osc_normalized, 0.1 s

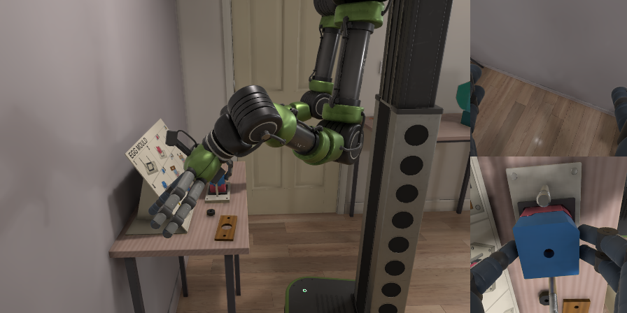R 504 -23 878, -2 -1 -100, -99 -16 2, 56, tips 0 -37 145, 12 36 146, -12 36 146. L 456 611 1085, 56 56 -61, 48 -82 -30, 126, tips 0 75 145, 12 -74 147, -12 -74 147. Camera 243 1057 1362, 16 -92 -35, -99 -16 -4

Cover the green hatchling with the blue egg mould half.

[0.000, 0.000, 0.000, 0.000, 0.000, 0.000, -0.07, 0.000, 0.000, 0.000, 0.000, 0.000, 0.000, 0.000, 0.000, 0.000, 0.000, 0.000, 0.000, 0.000, 0.000, 0.000, -1.00, 0.000, 0.000, 0.000, 0.000, 0.000, 0.000, 0.000, 0.000, 0.000]
